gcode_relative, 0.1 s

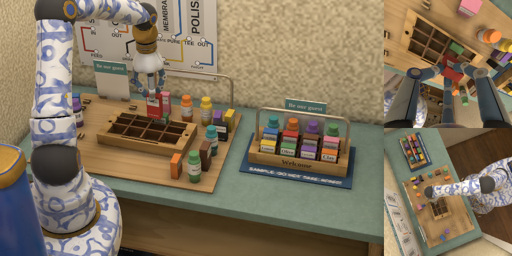R 532 -57 172, 0 0 -100, -5 -100 0, 21, tips 0 -17 146, 17 10 146, -16 9 147. Base. Camera -830 -599 1091, 78 24 -58, 27 -96 -3

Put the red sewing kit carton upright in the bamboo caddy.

G91 G1 X-0.1 Y-0.1 Z-0.9 A0.0 B0.0 C0.0 S6.2
